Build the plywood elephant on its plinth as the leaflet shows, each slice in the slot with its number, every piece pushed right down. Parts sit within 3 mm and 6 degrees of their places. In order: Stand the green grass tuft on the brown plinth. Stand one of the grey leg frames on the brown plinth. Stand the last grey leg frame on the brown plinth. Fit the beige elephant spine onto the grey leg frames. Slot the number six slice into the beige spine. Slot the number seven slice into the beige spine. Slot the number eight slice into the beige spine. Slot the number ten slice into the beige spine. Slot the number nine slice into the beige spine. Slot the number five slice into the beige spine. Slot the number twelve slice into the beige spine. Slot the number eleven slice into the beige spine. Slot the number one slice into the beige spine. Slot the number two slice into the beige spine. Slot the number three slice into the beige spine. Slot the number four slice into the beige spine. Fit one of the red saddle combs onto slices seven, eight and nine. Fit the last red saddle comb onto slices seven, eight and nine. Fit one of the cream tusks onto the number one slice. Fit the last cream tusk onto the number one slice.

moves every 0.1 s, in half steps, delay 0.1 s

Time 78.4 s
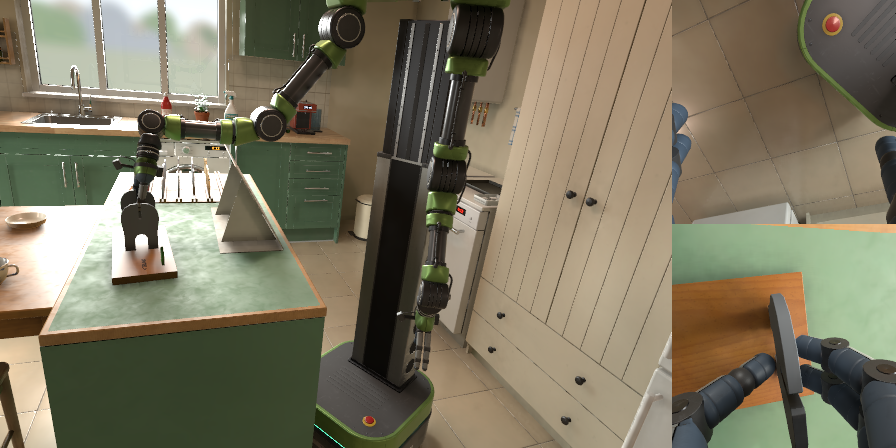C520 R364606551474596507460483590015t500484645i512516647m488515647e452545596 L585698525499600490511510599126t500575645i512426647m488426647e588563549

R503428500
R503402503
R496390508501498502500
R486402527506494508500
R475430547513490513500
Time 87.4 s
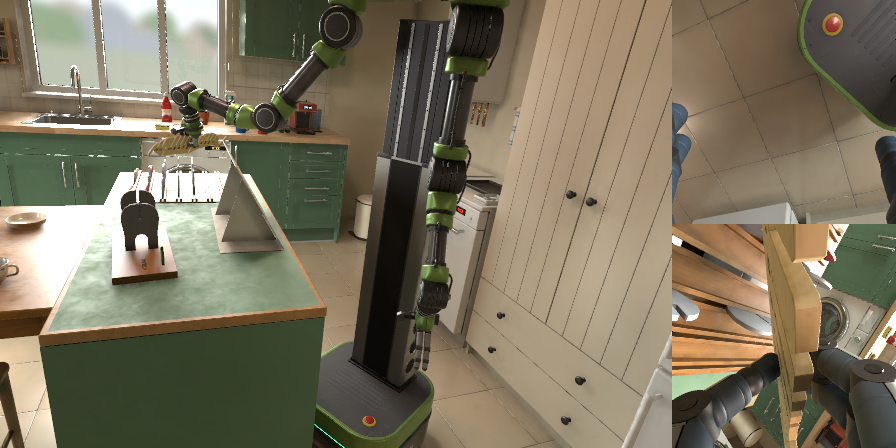C520 R357583683466568565437432538000t500491644i512508646m488508647e448543631 L585698525499600490511510599126t500575645i512426647m488426647e588563549

R480488473492540522500t500521489m500479489
R480488473492540522500
R481488471491542521500
R482488473488542520500
R482488473487542519500
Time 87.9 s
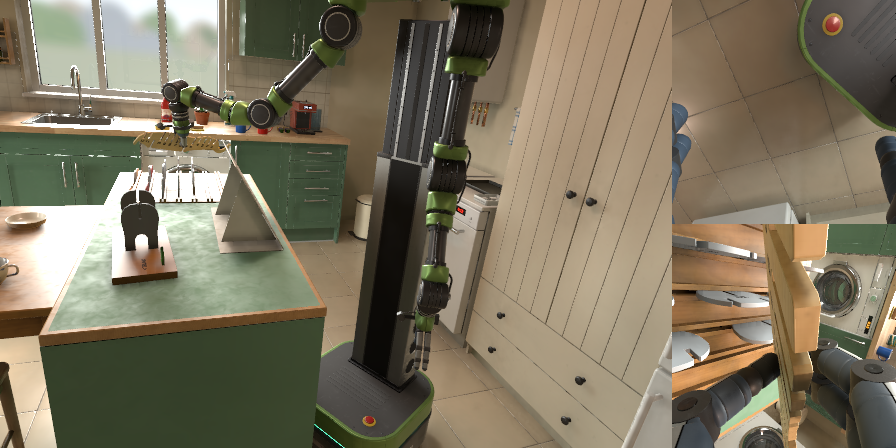C520 R352581677476567570462427557000t500491644i512508646m488507647e443540630 L585698525499600490511510599126t500575645i512426647m488426647e588563549

R482488473487540519500
R481488471489540517500
R481486471486542517500
R484486472486542517500
R484486472484542516500
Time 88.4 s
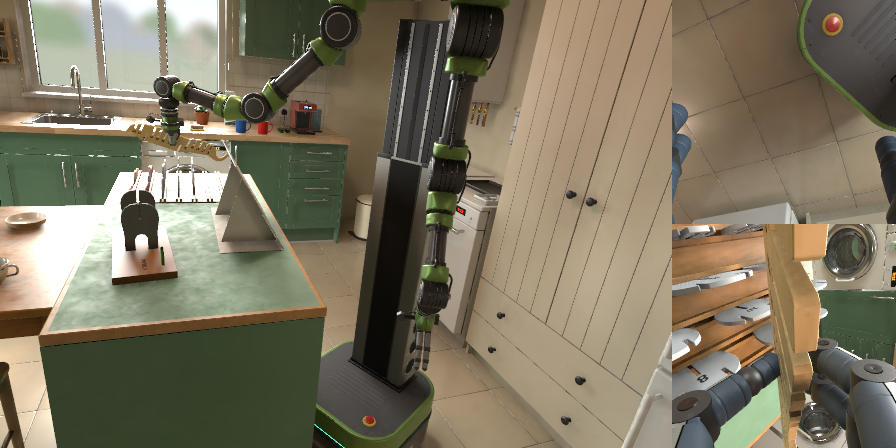C520 R348579671489572569492430571000t500491644i512508646m488507647e437535629 L585698525499600490511510599126t500575645i512426647m488426647e588563549

R486488470483540514500
R486486470483540514500
R488488471482542513500
R490486469481542511500
R493486470479542510500
